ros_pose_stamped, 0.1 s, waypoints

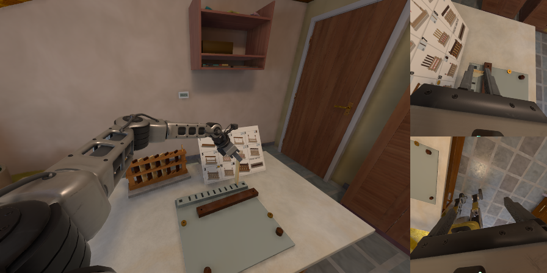R 320 -220 411, 0 0 -100, 0 -100 0, 110. L 643 286 215, 55 -34 -76, -54 -84 -1, 24. Base. Head 39 25. Camera 112 58 584, 70 57 -42, 63 -78 0
right_pose: {position: {x: 0.3202, y: -0.2198, z: 0.4112}, orientation: {x: -1.000, y: 0.000, z: 0.000, w: 0.001}}
right_gripper: {position: 0.1100}
left_pose: {position: {x: 0.6431, y: 0.2859, z: 0.2149}, orientation: {x: 0.900, y: -0.264, z: 0.333, w: 0.094}}
left_gripper: {position: 0.0235}
base: {forward: 0.0000, left: 0.0000, turn_left: 0.000}
head: {pan: 0.681, tilt: 0.435}

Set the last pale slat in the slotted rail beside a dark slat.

right_pose: {position: {x: 0.3204, y: -0.2190, z: 0.4116}, orientation: {x: -1.000, y: 0.000, z: 0.000, w: 0.001}}
left_pose: {position: {x: 0.6313, y: 0.3181, z: 0.2705}, orientation: {x: 0.925, y: -0.163, z: 0.337, w: 0.062}}
left_gripper: {position: 0.0167}
base: {forward: 0.0000, left: 0.0000, turn_left: 0.001}
head: {pan: 0.677, tilt: 0.437}
